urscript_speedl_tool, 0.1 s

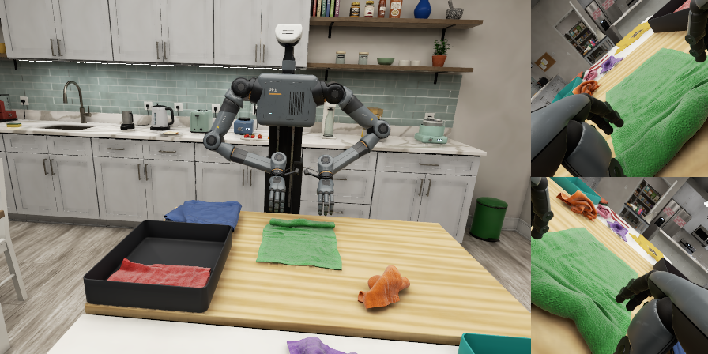R 78 531 1357, -2 99 -16, -7 -17 -98, 78, tips 17 0 124, 28 95 125, 6 95 125, -17 92 121. L 264 531 1342, 0 98 -18, 8 18 98, 76, tips 17 -1 124, 28 -93 125, 6 -94 125, -17 -92 121. Base. Camera 1388, 1 28 96, 100 -3 0

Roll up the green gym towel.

speedl(in_tool([0.000, 0.000, 0.009, 0.00, 0.00, 0.00]), a=5) # right
rq_move(70) # right
set_thumb([0.000, 0.012, -0.002]) # right
set_index([-0.006, -0.022, -0.001]) # right
set_middle([0.000, -0.017, 0.000]) # right
set_ring([0.001, -0.010, 0.000]) # right
speedl(in_tool([-0.001, 0.009, 0.009, 0.00, 0.00, 0.00]), a=5) # left
rq_move(71) # left
set_thumb([0.001, -0.018, 0.000]) # left
set_index([-0.002, 0.019, 0.000]) # left
set_middle([0.000, 0.016, 0.000]) # left
set_ring([0.001, 0.015, 0.000]) # left
set_base([0.000, 0.000, 0.00])
